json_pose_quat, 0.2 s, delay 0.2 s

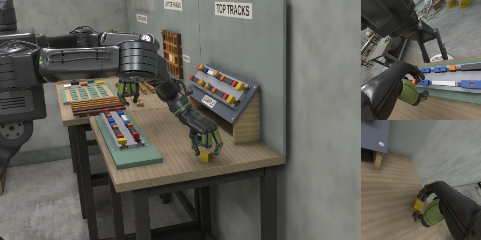R 540 -205 27, 1 -2 -100, 72 -69 2, 38, tips 15 20 124, 24 74 125, 6 73 125, -10 40 66, -22 39 59. L 403 218 113, 0 0 -100, 86 51 0, 30, tips 15 -24 124, 24 -69 125, 6 -70 125, -10 -40 66, -21 -39 60. Base. Camera 102 -1449 516, 27 92 -28, 95 -30 -6
{"right": {"position": [0.540, -0.205, 0.027], "rotation": [0.009, 0.920, 0.392, 0.001], "gripper": 0.038, "thumb": [0.015, 0.020, 0.124], "index": [0.024, 0.074, 0.125], "middle": [0.006, 0.073, 0.125], "ring": [-0.010, 0.040, 0.066], "little": [-0.022, 0.039, 0.059]}, "left": {"position": [0.403, 0.218, 0.113], "rotation": [0.000, -0.494, -0.870, 0.001], "gripper": 0.030, "thumb": [0.015, -0.024, 0.124], "index": [0.024, -0.069, 0.125], "middle": [0.006, -0.070, 0.125], "ring": [-0.010, -0.040, 0.066], "little": [-0.021, -0.039, 0.060]}, "base": [0.000, 0.000, 0.000]}

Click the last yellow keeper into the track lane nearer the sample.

{"right": {"position": [0.540, -0.205, 0.025], "gripper": 0.032, "thumb": [0.015, 0.025, 0.124], "index": [0.024, 0.070, 0.125], "middle": [0.006, 0.068, 0.125], "ring": [-0.010, 0.040, 0.065], "little": [-0.021, 0.039, 0.059]}, "left": {"position": [0.402, 0.218, 0.113], "rotation": [0.000, -0.495, -0.869, 0.000]}}
